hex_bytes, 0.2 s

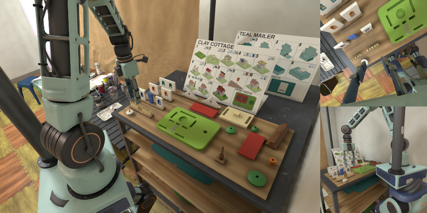R -172 456 688, 1 100 0, 54 -1 -84, 54. Base. Camera 598, -7 61 79, 99 11 0

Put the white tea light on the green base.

74E6219197FE7FB7DD9C5800800800
